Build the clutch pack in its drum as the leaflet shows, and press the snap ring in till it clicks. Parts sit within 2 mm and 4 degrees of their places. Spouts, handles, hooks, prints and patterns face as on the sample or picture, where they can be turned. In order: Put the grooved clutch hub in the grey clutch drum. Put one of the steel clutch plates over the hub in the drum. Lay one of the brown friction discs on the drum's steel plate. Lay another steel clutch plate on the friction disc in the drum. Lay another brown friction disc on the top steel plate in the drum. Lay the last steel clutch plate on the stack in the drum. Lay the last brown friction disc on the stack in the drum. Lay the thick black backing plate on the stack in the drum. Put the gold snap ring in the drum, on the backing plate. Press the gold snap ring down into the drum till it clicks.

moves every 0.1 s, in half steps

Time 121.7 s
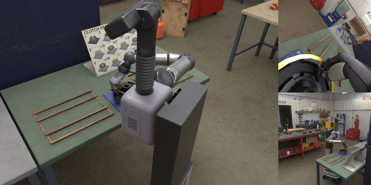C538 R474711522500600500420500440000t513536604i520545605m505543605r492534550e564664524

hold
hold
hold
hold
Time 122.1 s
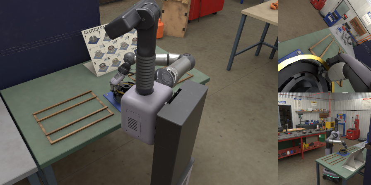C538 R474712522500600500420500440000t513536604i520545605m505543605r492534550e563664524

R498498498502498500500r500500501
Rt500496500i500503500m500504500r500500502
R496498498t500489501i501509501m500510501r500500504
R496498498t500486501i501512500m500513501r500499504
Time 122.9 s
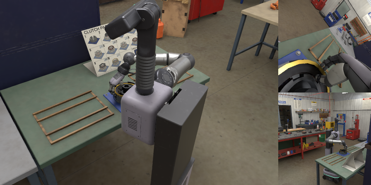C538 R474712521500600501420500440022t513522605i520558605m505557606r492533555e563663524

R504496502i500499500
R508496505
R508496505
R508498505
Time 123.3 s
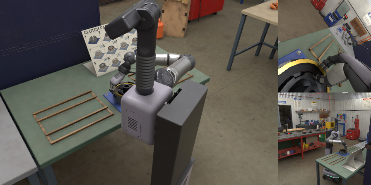C538 R475711522500600501420500440023t513522605i520557606m505557606r492533556e564664524

R504494502m500500499
R502488500
R502472498
R502460498i500498499
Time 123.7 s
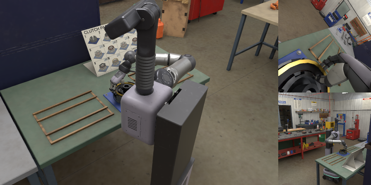C538 R475709523500600501420500440024t513522605i520558606m505558605r492533556e564664523

R510458503m500498500
R519464508m500499500
R536478516
R550488520
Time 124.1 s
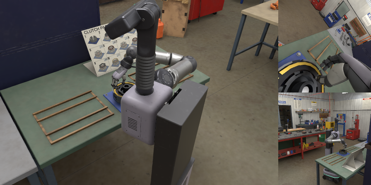C538 R478703524500600501420500440022t513522605i520556605m505557605r492533556e566667521

R548496517
R535498512
R517500508
R506500503
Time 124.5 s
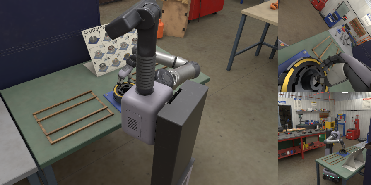C538 R485703527500600500420500440022t513522605i520556605m505557605r492533556e570671517

hold
hold
Ri500501501
Rt499493501i500509501m500504501r500500501
Rt499476500i500527498m500518500r500499511
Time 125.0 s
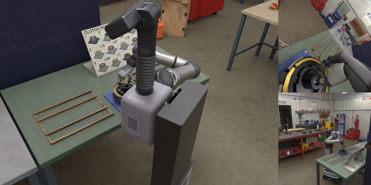C538 R486703527500600501420500440030t512518605i520562606m505559606r492533557e570671517

Rt498460494i499541491m499537495r498520535
Rt500458487i497539488m499541490r497553539
Rt499469485i498528486m498533487r496576518
Rt500484488m499518491r500559497
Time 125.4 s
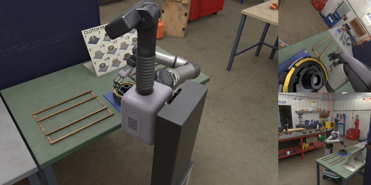C538 R486703527500600501420500440081t511473594i518606593m504604595r488593597e570671517

Rt501493493m499510493
Rr501509494
Rt501502502i500496503m500498502r500499502
R500500502500496502500t500502501i499499501m500499501
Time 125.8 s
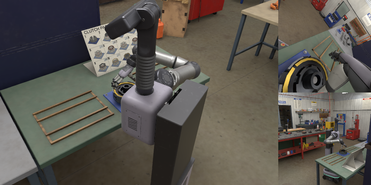C538 R486703527500600501420500440081t512469590i518609591m503609592r489609589e570671517

R503506506502494502500t500504503i499498501m500498501r500495504
R509520513502488502500t500504503i500496503m500497503
R512536515504486502500t500503503
R511550513504488502500i500501500m500501500e501512494
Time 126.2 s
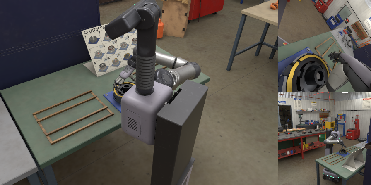C538 R487707529498600502425500434081t513474594i518604594m503605595r489605592e570671517

R505554507t500502501i500499500m500499500
R502544502t500500501i500499501m500499501
R500530500500498500500t500499500i500499501m500498501
R500514498500500500500t500503502i500498502m500498501
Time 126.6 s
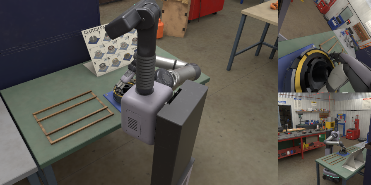C538 R488714530497600502426500433081t513474595i518604594m503605595r489605593e571673516

R498506498500504500500t500501500i500499501m500499501
R498502498500510500500t500502501
R498502498500516500500t500505503i500497502m500497502
R496502498500522498500t501508505i500495502m500496502
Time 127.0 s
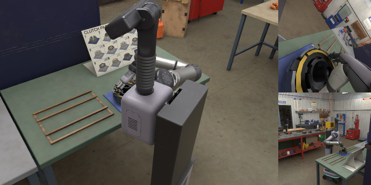C538 R488714530497600502422499437081t512476595i518602596m504605596r489605593e571674515

R496502498500522498500
R498502500500518498500t501505503i500498501m499497501
R498504500500512498500t501503501i500501500m499498501
Rt502502501m499499501
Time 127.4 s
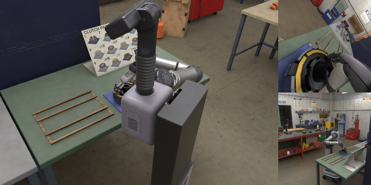C538 R488714530498600503417500445081t511477596i518601597m504604596r489605593e573674513

Rt502501500i500501499
R498504500500502500500t501500500i500501499
Rm499499500
Rt501499500i500501500
Rt501500500i500501500
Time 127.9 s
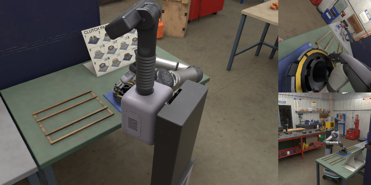C538 R487714530497600503416499445081t512476595i518602596m504604596r489605593e573675513

Rt501500500
R498504500
R498506500
R498510498
R498512500m499500501
R500516500
R500518500
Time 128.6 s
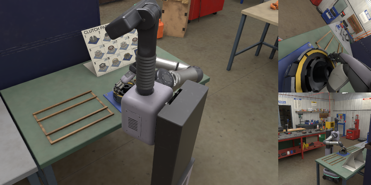C538 R487714530497600503416499445081t512475595i518602596m504604595r489605593e573675513

R498522500
R498524500
hold
R498524500
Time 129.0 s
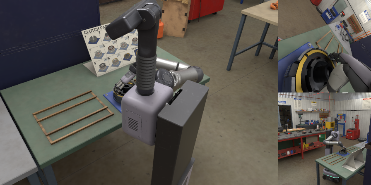C538 R487714530496600503416499445081t512475594i518602596m504604595r489605593e573675513

Rt501502501
hold
Rt501504502i500499500m500499501
Rt501507504i500497501m500498502
Rt501509505i500496502m500497502
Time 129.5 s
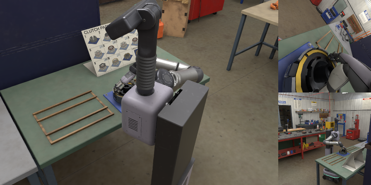C538 R487715530496600503416498446081t512475594i518602596m504604595r490604593e573675512

Rt501510505
R500522500t501509505i500496502
hold
R498526500
R498528500
hold
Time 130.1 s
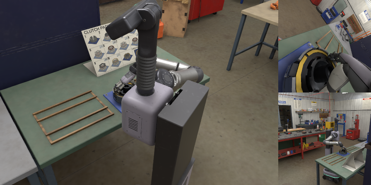C538 R487715530496600503416498446081t511475594i517602596m504604595r490604593e573675512

R500530500
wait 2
R500526500
R500520500t502507504i500498501m500498502r500501500
R500502500t502501501i500501499m500500501r500502499
R498480500t502498499i500503498m500502500
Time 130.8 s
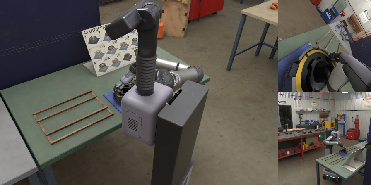C538 R487715530496600503416499446081t511475595i517602596m504604595r489604593e573675512

R498448500t502497498i500504498r500502499
R500418500e493496509
R510400501500498500500t500499499e491498509
R521400506500494500500
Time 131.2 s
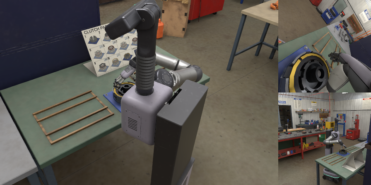C538 R488704530498600503416499445081t513473593i517606593m504606595r489606592e572674514

R539412514500492500500i500499500
R548428519500490498500
R542450517500490498500
R529470511
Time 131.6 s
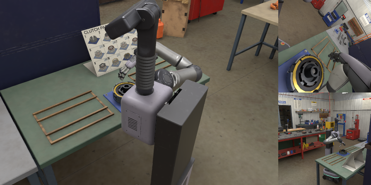C538 R495691533498600503419500441081t513473593i517605593m504606595r489606592e572674514

R513486506
hold
hold
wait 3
R498502500
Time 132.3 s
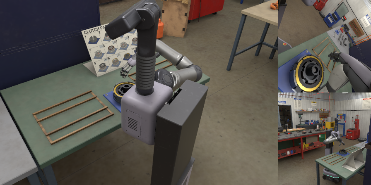C538 R497689534498600503420500440081t513473593i517605593m504606595r489606592e572674514

hold
hold
hold
hold
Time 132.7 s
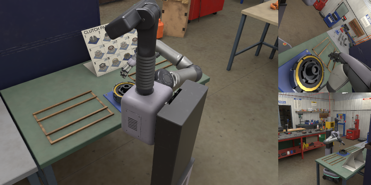C538 R497689534498600503420500440081t513473593i517605593m504606595r489606592e572674514

hold
hold
hold
hold
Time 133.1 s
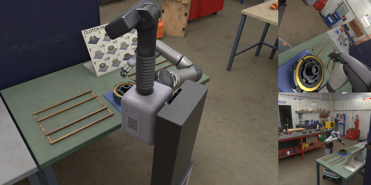C538 R497689534498600503420500440081t513473593i517605593m504606595r489606592e572674514

done
